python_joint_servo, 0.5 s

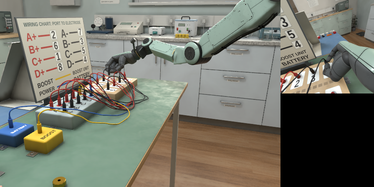R joints 36 47 48 49 -64 0, 813 -280 788, 33 67 -66, 89 -46 -3, 0, tips 22 44 129, 24 68 132, 8 54 76, -14 52 67. Torso joints 463. Base. Camera 235 881 1084, 31 -90 -30, -94 -33 1
arm.servo_j([0.621, 0.821, 0.845, 0.851, -1.112, -0.004])
arm.gripper.move(0.000)
arm.move_thumb(0.022, 0.044, 0.129)
arm.move_index(0.024, 0.068, 0.132)
arm.move_middle(0.008, 0.054, 0.076)
arm.move_ring(-0.014, 0.052, 0.067)
torso.move(0.463)
base.move(0.000, 0.000, 0.000)

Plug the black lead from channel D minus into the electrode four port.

arm.servo_j([0.621, 0.819, 0.829, 0.858, -1.099, -0.018])
arm.gripper.move(0.001)
arm.move_thumb(0.024, 0.053, 0.124)
arm.move_index(0.026, 0.060, 0.127)
